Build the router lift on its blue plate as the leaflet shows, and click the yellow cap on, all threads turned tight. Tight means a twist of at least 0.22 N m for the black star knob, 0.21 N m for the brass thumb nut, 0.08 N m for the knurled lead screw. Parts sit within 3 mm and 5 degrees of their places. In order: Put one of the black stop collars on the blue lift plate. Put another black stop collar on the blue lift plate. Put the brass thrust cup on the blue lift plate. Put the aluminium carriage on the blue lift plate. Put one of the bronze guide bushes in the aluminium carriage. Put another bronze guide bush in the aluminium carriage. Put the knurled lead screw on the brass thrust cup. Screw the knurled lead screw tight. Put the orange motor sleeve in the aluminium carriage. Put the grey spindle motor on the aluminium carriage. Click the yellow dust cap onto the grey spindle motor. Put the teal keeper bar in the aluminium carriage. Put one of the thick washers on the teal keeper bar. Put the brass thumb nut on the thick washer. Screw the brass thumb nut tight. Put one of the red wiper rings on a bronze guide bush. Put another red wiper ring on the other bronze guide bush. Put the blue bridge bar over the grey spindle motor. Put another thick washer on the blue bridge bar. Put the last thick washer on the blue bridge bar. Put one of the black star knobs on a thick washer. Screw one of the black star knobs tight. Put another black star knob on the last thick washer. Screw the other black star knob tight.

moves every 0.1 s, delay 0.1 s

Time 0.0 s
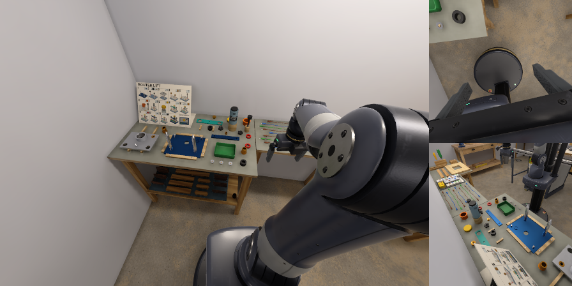C546 R571617343501600499600499503110e541525273 E498546

hold
B502502499
B507507497
B515515494
B523522492
B529528489
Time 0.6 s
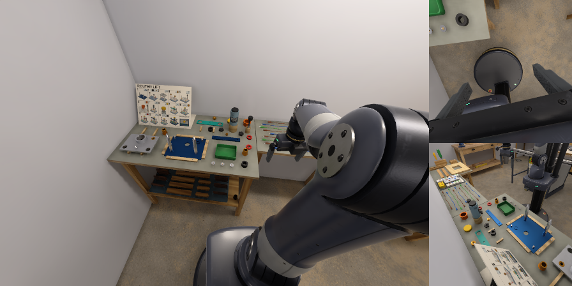C546 R571617343500600499600500503110e540525273 E498546

B534534487
B539538485
B543541483
B546544482
R500500500 B548546481
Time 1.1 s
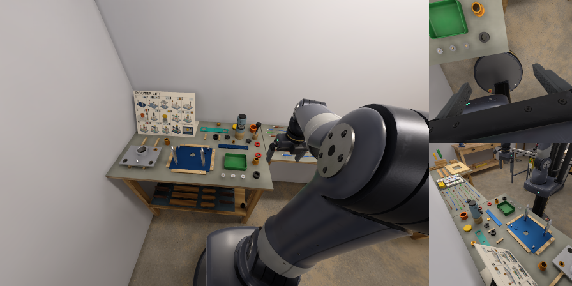C546 R571617343500600499600500503110e541525273 E498546

B548546481
B547545482
B544543483
B541540484
B537536486
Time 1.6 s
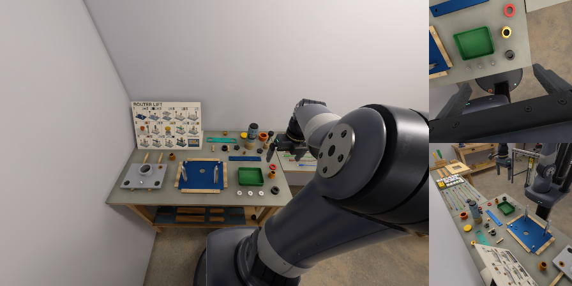C546 R571617343501600499600499503110e541525272 E498546

B532531488
B526525490
B519519492
B512512495
hold
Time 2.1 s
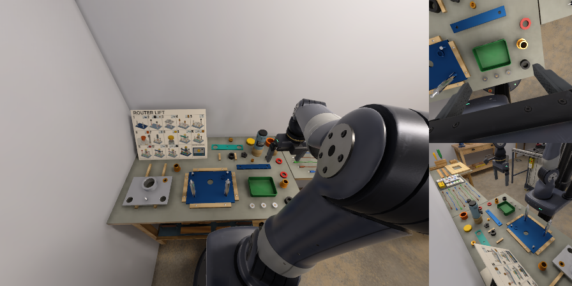C546 R571617343501600499600499503110e542525271 E498546

hold
hold
hold
hold
E507504
E524514
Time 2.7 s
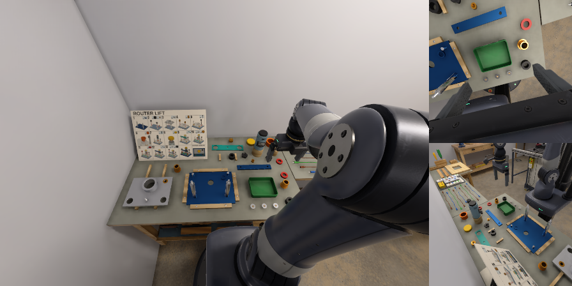C546 R571617343501600499600500503110e541525272 E498546

E541523
E543524
hold
hold
hold
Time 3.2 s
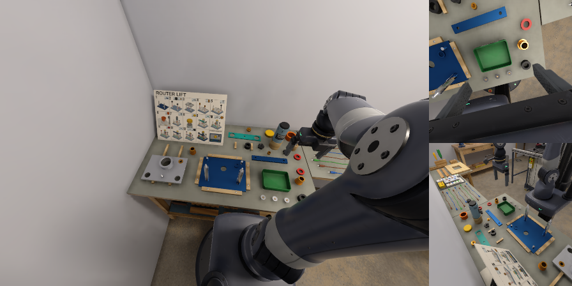C551 R588615331500600499599500486110e547523267 E508551

hold
hold
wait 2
R505512492497503501460
R509526484492507502460
R513537477487512503460
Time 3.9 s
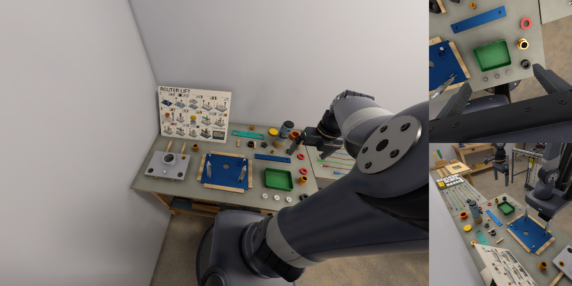C552 R591619328499600496598500481101e550523269 E509552

R515543472484515504463
R515546470483516506500
R514547470482517508500
R514547472483517508500
R513544475485516508500
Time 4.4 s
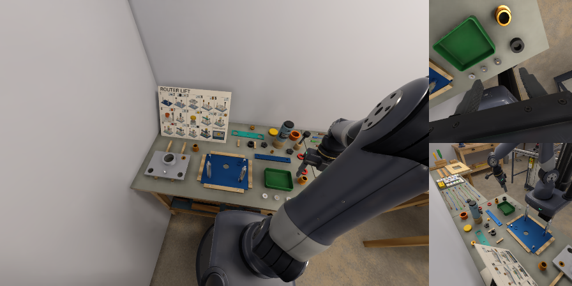C552 R598643313482593468588501453060e570532289 E509552

R509537480488512507500
R506528487493507505500
R502514493497503502500
R500504498
hold
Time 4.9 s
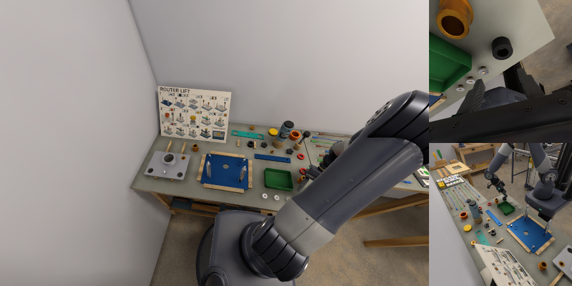C552 R602658305468585458580500440060e583541296 E509552

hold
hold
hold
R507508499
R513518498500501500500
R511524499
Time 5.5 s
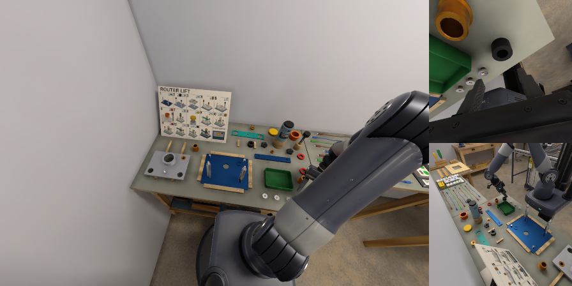C552 R604661305468585458580500440060e587544298 E509552

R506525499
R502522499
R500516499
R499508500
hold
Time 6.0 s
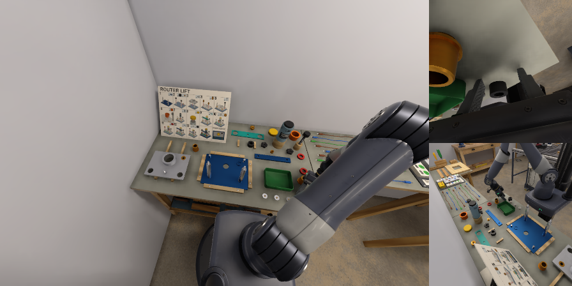C552 R606672305467585458579500439060e592550302 E509552

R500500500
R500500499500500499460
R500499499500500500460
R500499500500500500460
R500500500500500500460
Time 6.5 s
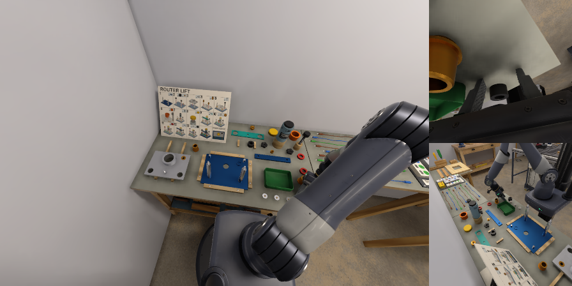C552 R607672305468585458579500439051e592550302 E509552

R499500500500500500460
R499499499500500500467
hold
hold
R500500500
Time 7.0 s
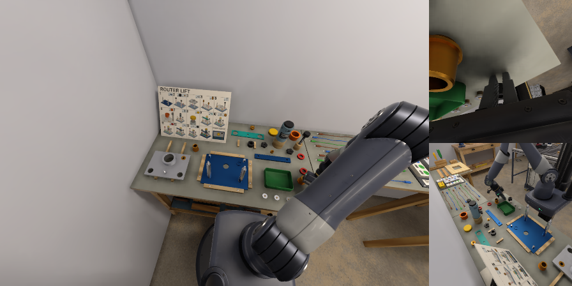C552 R606672305468585458579500439001e592550302 E509552

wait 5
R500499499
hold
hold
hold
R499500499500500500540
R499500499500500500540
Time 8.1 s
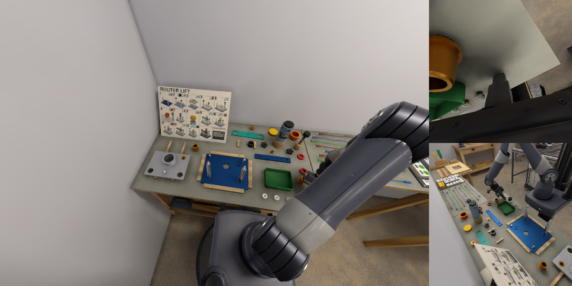C552 R607672305468585458579500439000e592550302 E509552

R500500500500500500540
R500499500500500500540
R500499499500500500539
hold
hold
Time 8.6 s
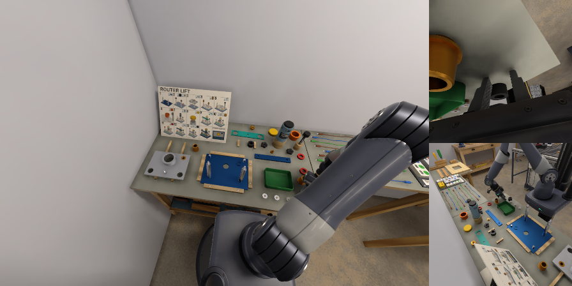C552 R607672305468585458579500439039e592550302 E509552

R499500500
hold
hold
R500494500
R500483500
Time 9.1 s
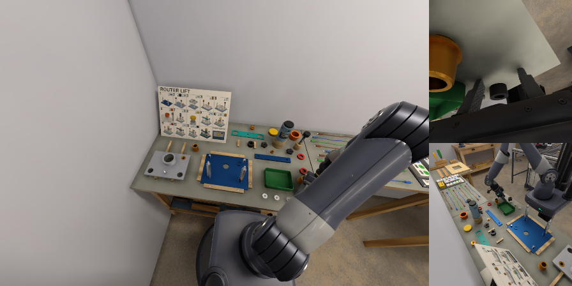C552 R606672305468585458579500439060e592550301 E509552

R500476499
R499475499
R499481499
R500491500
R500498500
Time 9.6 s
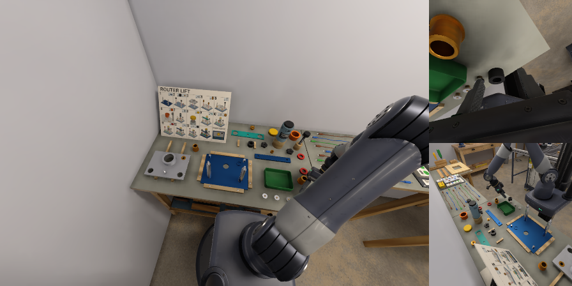C552 R606661305468585458579500439060e587544297 E509552

hold
hold
R496500496501489500500
R492499492501478500500
R490499490500469499500
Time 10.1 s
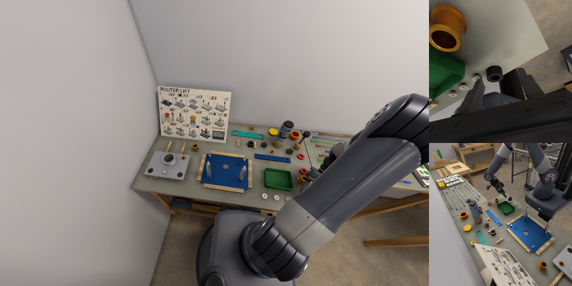C552 R605661303475585454588501453060e584542298 E509552

R491499490500463499500
R491500491500460500500
R491500492500460500500
R491500492500460500500
R491501493500462500500
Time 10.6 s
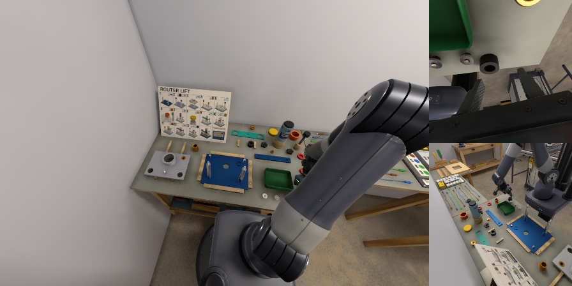C552 R600661298513585449597500525060e570536298 E509552

R492503494500469500500
R493506496500477500500
R496515498500487500500
R499522499
R500522499
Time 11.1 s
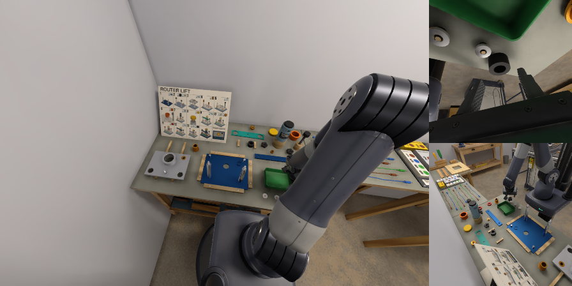C552 R598668297531585457581500559060e567537302 E509552

R500516499500501500460
R500509499500500500460
R500503500501500500460
R500500500501500500460
R500499499500500500463
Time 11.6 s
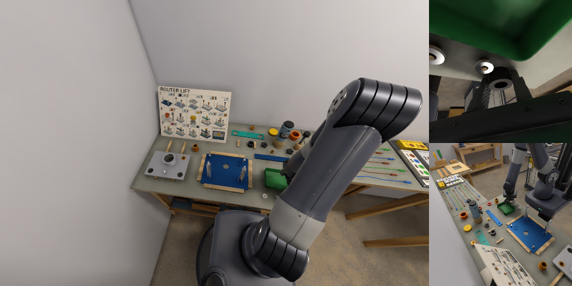C552 R597673297531585457581500559037e570541306 E509552

hold
hold
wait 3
R495483503
R487466507
R473459512
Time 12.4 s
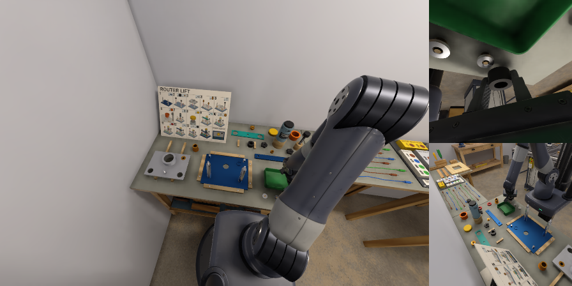C552 R595665298531585457581500559037e564535300 E509552

R461457518
R455459521500499500500
R453461522
R451462523
R450464523499500501500
